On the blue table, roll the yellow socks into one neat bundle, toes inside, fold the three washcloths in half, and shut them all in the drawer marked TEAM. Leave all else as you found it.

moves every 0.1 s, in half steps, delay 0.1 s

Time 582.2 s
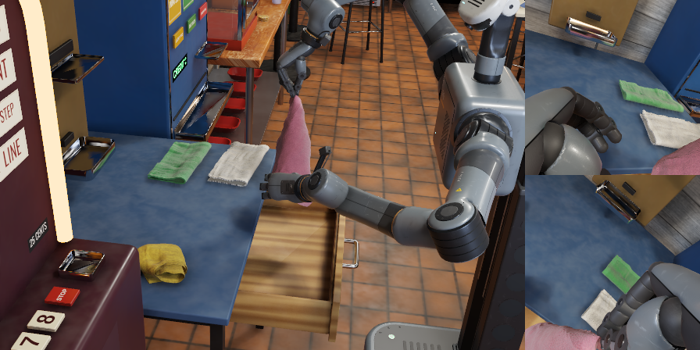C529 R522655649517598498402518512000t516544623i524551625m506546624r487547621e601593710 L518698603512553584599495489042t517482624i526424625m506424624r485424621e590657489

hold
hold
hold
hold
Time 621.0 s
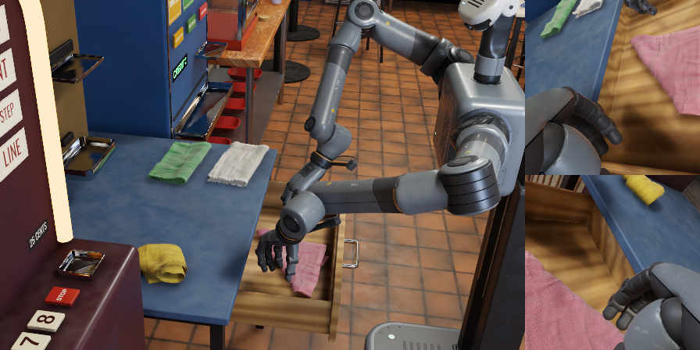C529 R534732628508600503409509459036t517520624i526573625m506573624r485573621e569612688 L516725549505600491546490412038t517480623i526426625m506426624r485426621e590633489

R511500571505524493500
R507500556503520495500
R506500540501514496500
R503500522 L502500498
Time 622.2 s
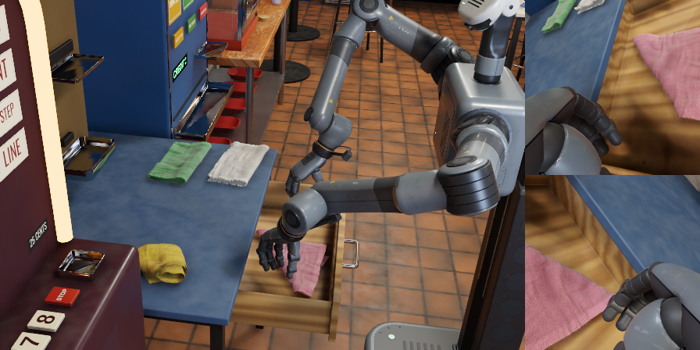C529 R537733640516599503404517478029t517525623i526570624m506572624r485571621e572610693 L518725553507599490553488416031t517476623i526429624m506427624r485429621e590634489

R504512487501512492500t500498500i500501500m500499500 L519516546495474497500t501489498i499507499m500504500e483508507
R506516487502512489500 L522520547495472495500t500505502i500499501m500501501e483514505
R506520485502512489500 L520524547495470495500e477524508
R506522485500514490500 L521530545495470495500t499507501e477536508
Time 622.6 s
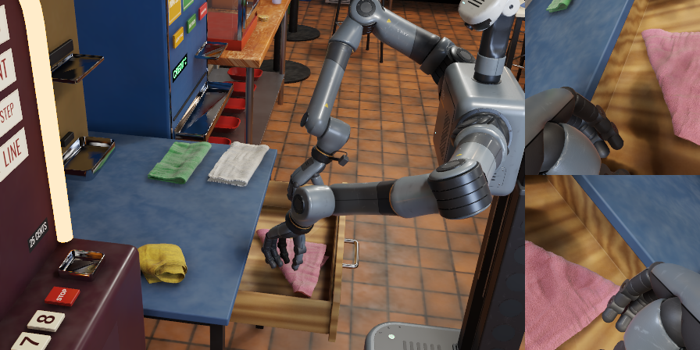C529 R538735637523597503404523486030t517524623i526570624m506571624r485571621e570612690 L522729562513598488566483427024t517472623i525432624m506430625r485429621e587636490

R508524485500514490500 L521532543495470495500e475536508
R508526485500512490500 L523534541495470495500
R508528485500512490500 L520534539495472497500
R510530484500514490500 L520538537495472497500
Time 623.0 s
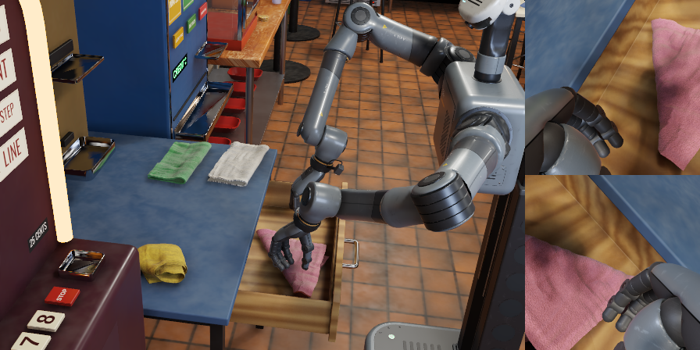C529 R540741634531595501405531495031t517523623i526571624m506571624r485571621e566616686 L527735571519597487580477445031t517477623i526430625m506430625r485429621e581643492

R510532484501514492500 L520544535497472494500
R510536484501512492500 L519552531497474494500
R512538486499510492500 L518554525497476494500
R512538488499510492500 L516552524497478494500
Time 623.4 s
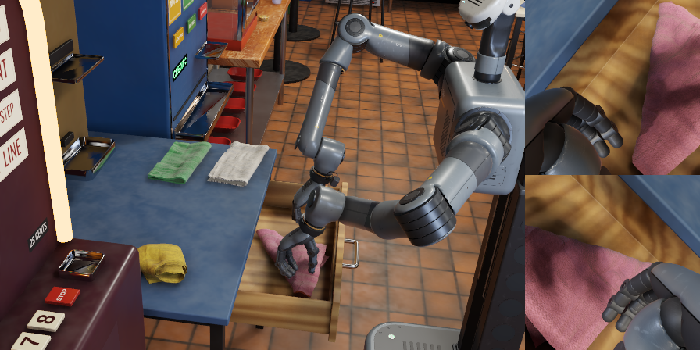C529 R542748630537593498407537505031t517523623i526571624m506571624r485571621e563623683 L531745578526596490588472462031t517477623i526430625m506430625r485429621e576654496

R509530491499508496500 L513542518497484496500
R507522493500506498500 L510530511500490498500e490522514
R503512495500502498500e496510490 L505516505500494500500
hold
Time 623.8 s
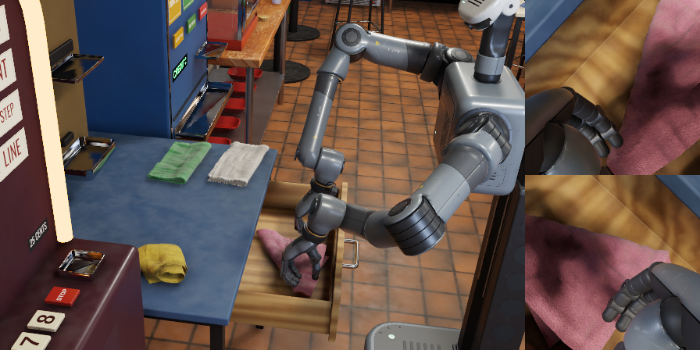C529 R544754628541591496409541509031t517523623i526571624m506571624r485571621e561630680 L534754581529595491591469473031t517477623i526430625m506430625r485429621e573663501

hold
hold
R498502502 L500502500
R498508500 L500506498
R498512500 L500512498
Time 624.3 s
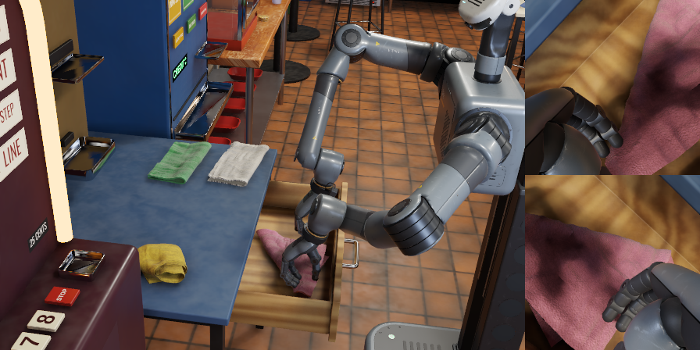C529 R544755628541591496409541509031t517523623i526571624m506571624r485571621e561630680 L533754581529595491591470473031t517477623i526430625m506430625r485429621e573663501

R496516501 L498514498
R496518501 L498514498
R498518498 L498514498
R498512498 L498512500
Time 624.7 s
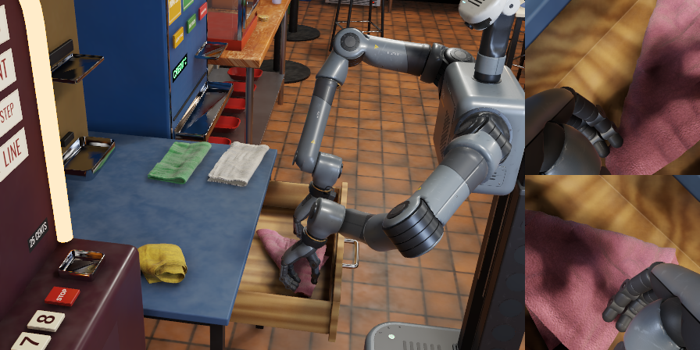C529 R543758628541591496409541509031t517523623i526571624m506571624r485571621e560633679 L533757581529595491591469473031t517477623i526430625m506430625r485429621e573664501

R498508500 L500508500
R498504500 L500504500
R500502500 L500502500
hold
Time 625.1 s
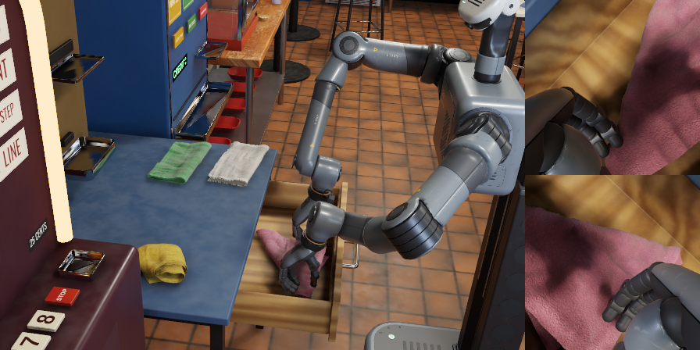C529 R543760628541591496409541509031t517523623i526571624m506571624r485571621e560635679 L533759581529595492591470473031t517477623i526430625m506430625r485429621e573665502

hold
R500502500 L500502500
R500504500
L500502500
hold
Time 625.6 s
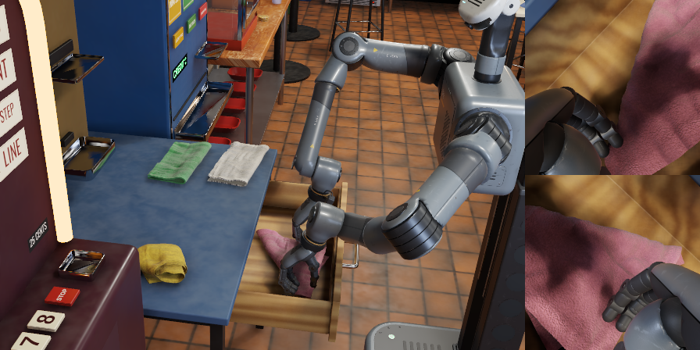C529 R543761628541591496409541509031t517523623i526571624m506571624r485571621e560635679 L533759581529595492591470473031t517477623i526430625m506430625r485429621e573666502

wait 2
R500502500 L502502500
L500504500
R500502500
L500500500
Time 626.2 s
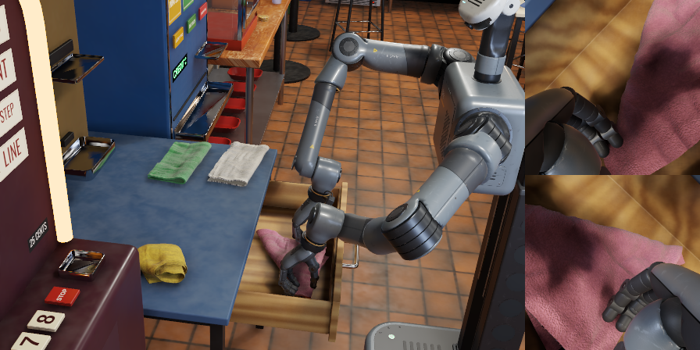C529 R543761628541591496409541509031t517523623i526571624m506571624r485571621e560635678 L533760581529595492591470473031t517477623i526430625m506430625r485429621e573666502

Li500499500
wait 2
R500502500 L500502500
R500504500 L500504500
Li500499499
hold
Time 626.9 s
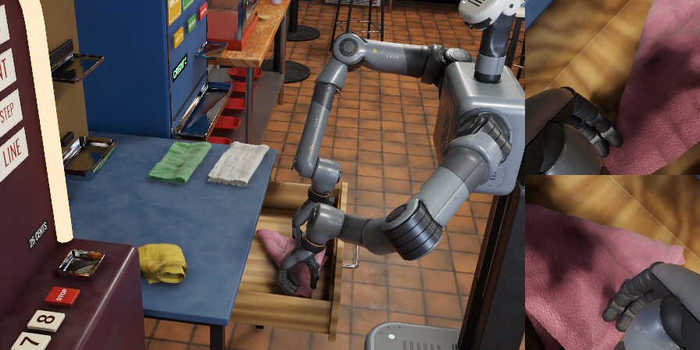C529 R543762628541591496409541509031t517523623i526570624m506571624r485571621e560636678 L533760581529595492591470473031t517477623i526430625m506430625r485429621e573666502

hold
hold
R500502500 L500502500i500499501
L500504500m500499500
R502502500
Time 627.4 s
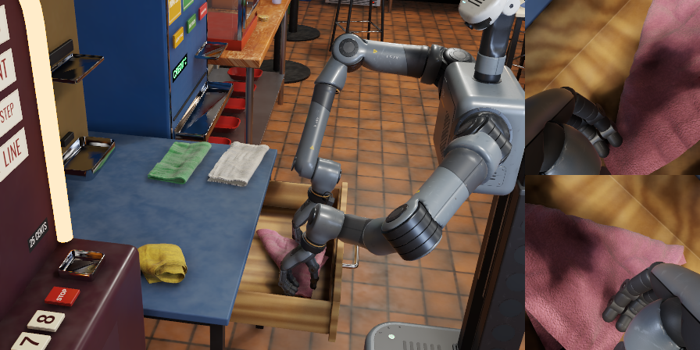C529 R543762628541591496409541509031t517523623i526570624m506571624r485571621e560636678 L533760581529595492592470473031t517477623i526430624m506430625r485429621e573667502

Ri500500501
R500502500
hold
hold
R500502502500500502500i500501500
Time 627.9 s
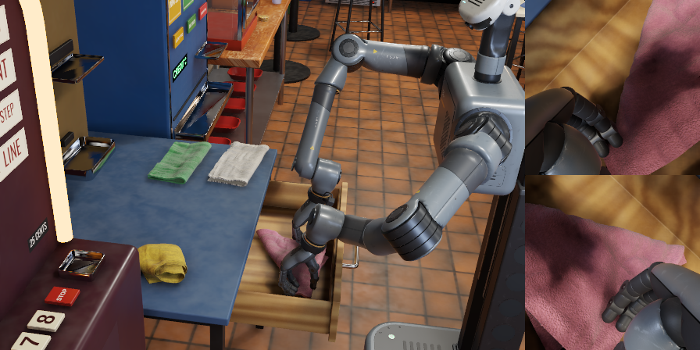C529 R543762628541591496409541509030t517523623i526570625m506571624r485571621e560636678 L533760581529595492592470473031t517477623i526430625m506429625r485429621e573667502

R498502502501500504500 L500502500500500502500
R496502503501500504500 L500504502501498504500
R494500503501500506500i500502500 L498504502501498504500
R492500503501500508500 L498502502501498504500m500499500
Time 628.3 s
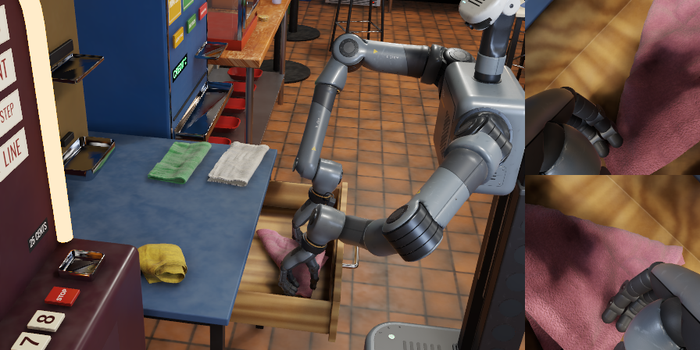C529 R542762628539592496408539509030t517523623i526569625m506570624r485571621e560636678 L533761581528596492592471474031t517477623i526430624m506429625r485429621e573667502

R493502505501500508500i500503500 L499502504501498506500i500497501
R493502505501500508500 L497504505503498508500
R495502505502500510500 L497504505503498508500
R495502505502500510500 L497504505501496506500
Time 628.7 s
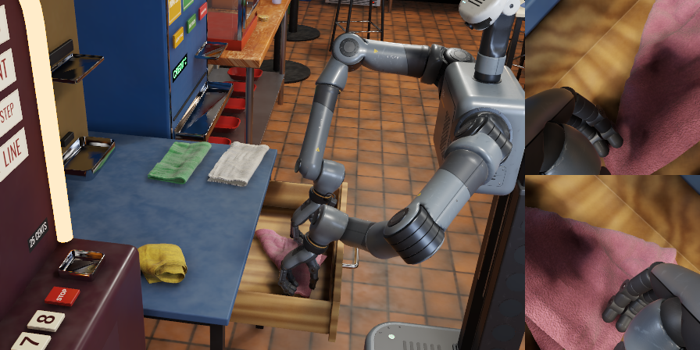C529 R541762629532595497406532509031t517523623i526571625m506570624r485571621e559635676 L532761582523597494594477475031t517477623i526431625m506429624r485429621e575669502

R493502505502500510500 L497504505501496506500
R491504506502500510500 L497504505501498508500i500496500
R492504503502500510500 L497504505501498508500
R492502503502498510500 L497504505501496508500
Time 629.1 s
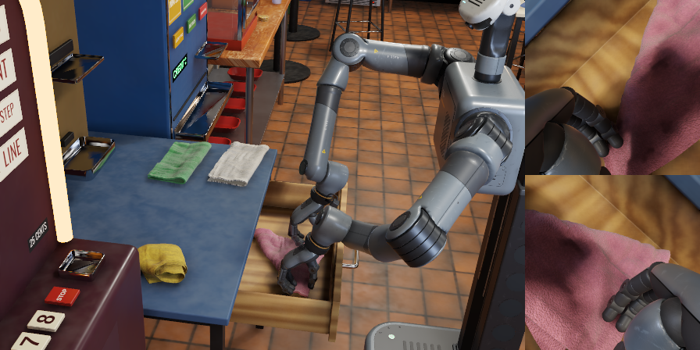C529 R539763631525597498404525509031t517523623i526571625m506570624r485571621e559635675 L531761583518598496596482477031t517477623i526430625m506429624r485429621e576671502

R492502503500498510500e499502494 L497504505503496508500
R493502505499500508500 L497504505503498506500
R493502505501500508500 L499504504501498506500i500497501m500501500
R493502505501500508500 L499504504501498506500
